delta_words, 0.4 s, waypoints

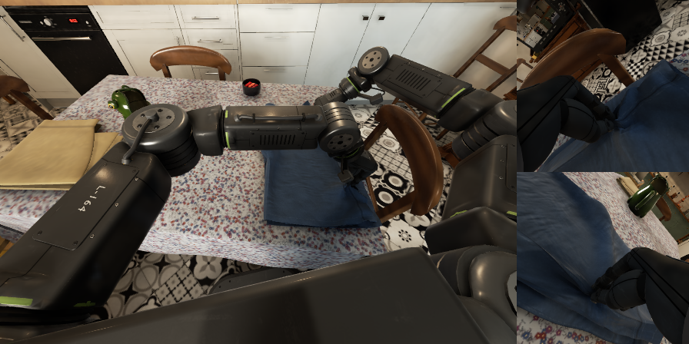R 203 380 461, -3 100 -1, -99 -3 -10, 0, tips 13 35 105, 19 44 106, 2 41 105, -11 38 102, -23 40 92. L 241 380 242, 3 100 0, -99 3 -10, 0, tips 12 -34 103, 19 -43 106, 4 -40 105, -11 -38 103, -23 -40 92. Base. Head -11 54. Camera 375, 0 82 58, 100 0 0

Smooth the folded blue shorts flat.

R right 4 up 1t507541473i495474486m502490494r500500500l500500500 L right 5 up 1 near 1 tipaway 0 open 1t507465478i495525486m501511493r500499500l500499500 B500500500
